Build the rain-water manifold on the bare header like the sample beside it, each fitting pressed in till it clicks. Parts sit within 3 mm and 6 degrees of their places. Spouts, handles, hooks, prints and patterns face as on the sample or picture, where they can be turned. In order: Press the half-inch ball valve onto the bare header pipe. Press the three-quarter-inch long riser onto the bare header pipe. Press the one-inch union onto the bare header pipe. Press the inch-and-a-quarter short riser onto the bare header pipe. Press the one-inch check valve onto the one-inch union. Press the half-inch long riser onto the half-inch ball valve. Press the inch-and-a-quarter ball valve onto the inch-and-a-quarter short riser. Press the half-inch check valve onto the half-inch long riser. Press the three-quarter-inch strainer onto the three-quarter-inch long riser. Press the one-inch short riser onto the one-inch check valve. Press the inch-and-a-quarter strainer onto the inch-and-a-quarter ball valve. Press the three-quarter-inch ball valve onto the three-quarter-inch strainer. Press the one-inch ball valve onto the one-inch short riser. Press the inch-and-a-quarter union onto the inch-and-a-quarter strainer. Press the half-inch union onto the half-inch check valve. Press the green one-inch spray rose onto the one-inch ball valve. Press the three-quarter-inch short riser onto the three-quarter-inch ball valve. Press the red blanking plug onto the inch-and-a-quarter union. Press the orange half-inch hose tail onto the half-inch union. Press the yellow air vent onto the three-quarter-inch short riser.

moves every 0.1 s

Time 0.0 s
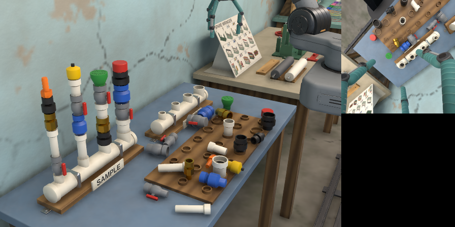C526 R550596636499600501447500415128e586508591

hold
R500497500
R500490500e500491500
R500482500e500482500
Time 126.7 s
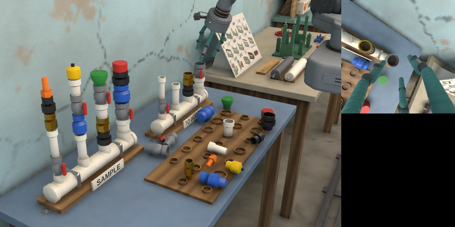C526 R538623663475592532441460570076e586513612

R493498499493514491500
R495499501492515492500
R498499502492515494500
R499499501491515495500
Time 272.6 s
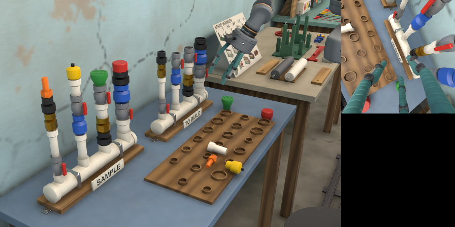C526 R551638626453588503413454518069e606517624

R523526531499506483500
R522527533498507483500
R519528532498507483500
R516527531498506485500
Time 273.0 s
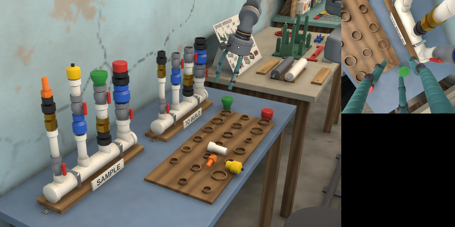C526 R560650640477597503407478528069e599521634

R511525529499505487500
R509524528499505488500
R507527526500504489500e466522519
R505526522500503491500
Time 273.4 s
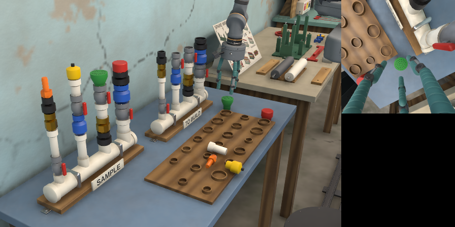C526 R564661651495600501406495534069e586529644

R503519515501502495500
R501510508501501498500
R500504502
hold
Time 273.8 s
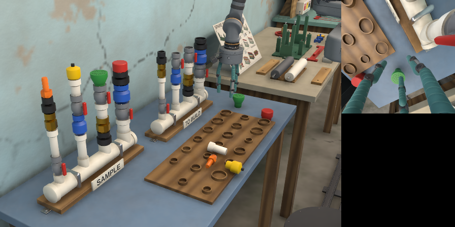C526 R565665654498600501407498536069e583535647

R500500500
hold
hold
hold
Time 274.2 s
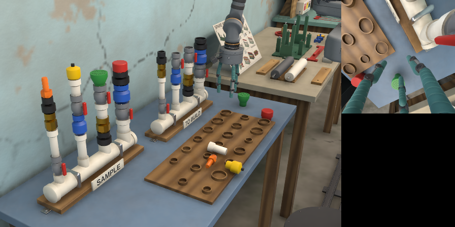C526 R565665654498600501407498536069e583535647

hold
R505496503
R512491507
R524488514
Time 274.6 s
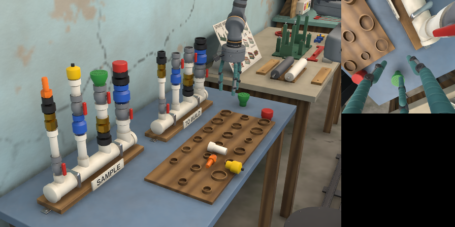C526 R568662656498600501406498535069e584533648

R534488519
R536496520500501500500
R533505517
R522510511
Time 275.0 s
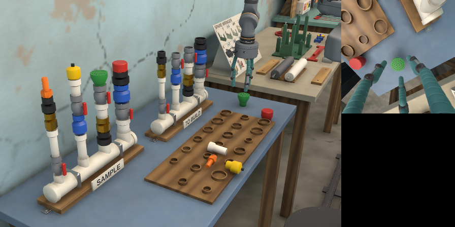C526 R583662663498600501407498536069e592529657

R510510505
R502506502
R500502501501500499500
hold
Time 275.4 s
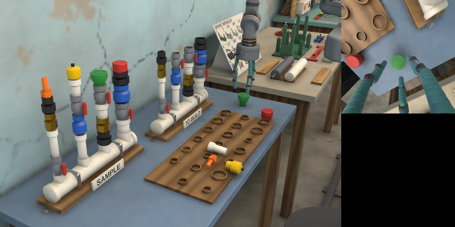C526 R584664664498600501407498536069e595532658

hold
R500504501500500500500
R500509501
R500515501499500500500
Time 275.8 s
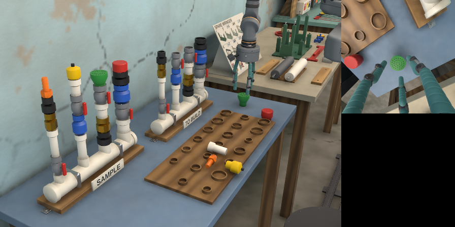C526 R585667664499600501407498536069e594534659

R500519500
R500519500
R499515500
R499510501
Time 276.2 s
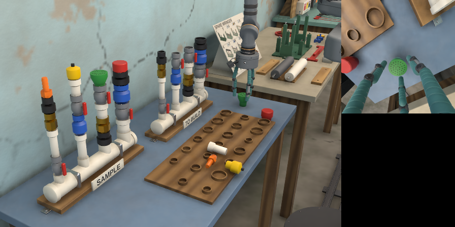C526 R585674664499600500407499536069e591541661

R499504500500500500460
R500502500500500500460
R500501500500500500460
R500501500500500500460
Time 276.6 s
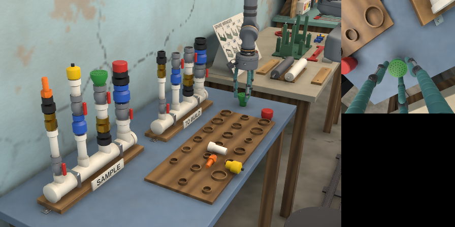C526 R585675664499600500407499536054e591543661

R500500500500500500460
R500500500500500500490
R500500500500500500490
R500500500500500500490
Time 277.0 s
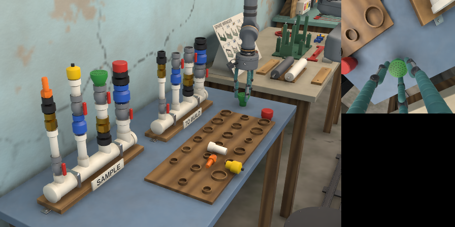C526 R585675664499600500407499536052e591543661

hold
R500496500
R500490500
R500480500
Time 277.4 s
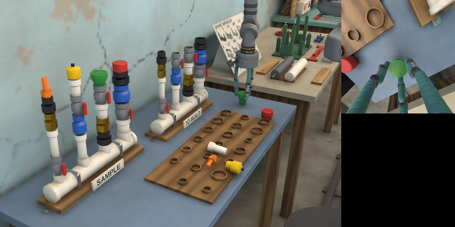C526 R585672664499600500407499536052e591541661

R500473500
R500473500
R501479499
R500488500
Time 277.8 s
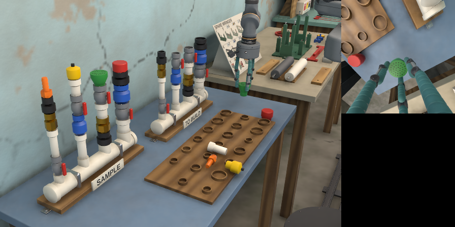C526 R585662664499600500407499536052e592530660

hold
hold
hold
R496495499500498499500
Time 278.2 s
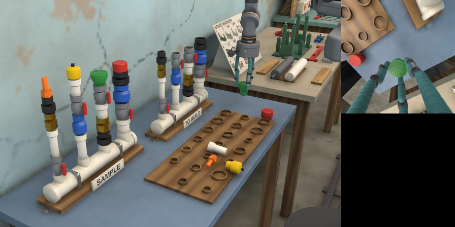C526 R585661664499600500407499536052e592529660

R492489497500496499500
R488484495500494498500
R485480494500493498500e492482485
R484478494500493498500
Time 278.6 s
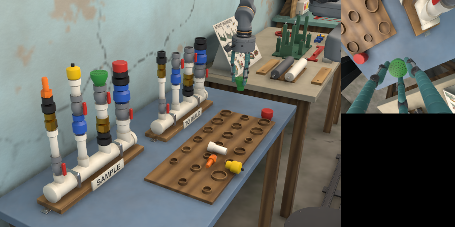C526 R579654662501600500404501527052e589523656

R482474492500493498500
R476466491500490499500
R471461489500489499500
R468459488501489500500
